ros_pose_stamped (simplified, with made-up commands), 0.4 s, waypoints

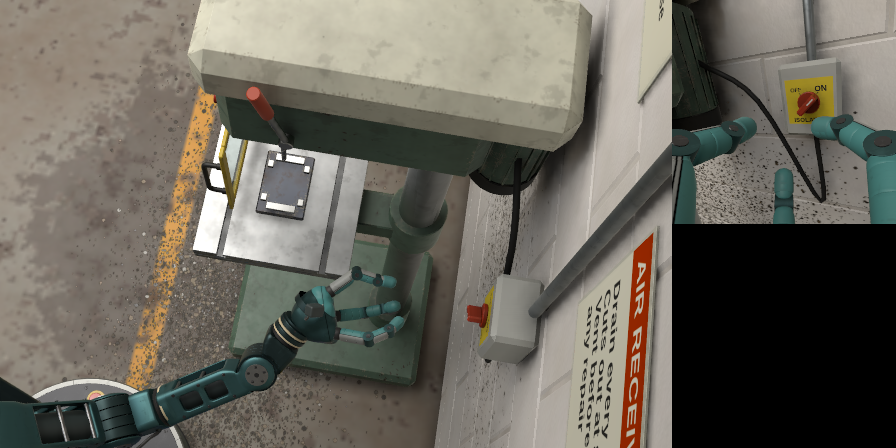R 526 503 1247, 80 59 10, 52 -60 -60, 56, tips 0 -36 152, 31 18 152, -31 18 153. Camera 595 87 2753, -13 31 -94, 89 46 3
pose: {position: {x: 0.5263, y: 0.5029, z: 1.2468}, orientation: {x: -0.671, y: 0.004, z: -0.593, w: 0.445}}
gripper: {position: 0.0558}
thumb: {thumb_x: 0.0000, thumb_y: -0.0361, thumb_z: 0.1522}
index: {index_x: 0.0313, index_y: 0.0181, index_z: 0.1525}
middle: {middle_x: -0.0314, middle_y: 0.0181, middle_z: 0.1526}

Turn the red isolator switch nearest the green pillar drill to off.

pose: {position: {x: 0.5808, y: 0.5054, z: 1.2436}, orientation: {x: -0.686, y: 0.073, z: -0.566, w: 0.451}}
gripper: {position: 0.0570}
index: {index_x: 0.0314, index_y: 0.0177, index_z: 0.1525}
middle: {middle_x: -0.0314, middle_y: 0.0177, middle_z: 0.1526}
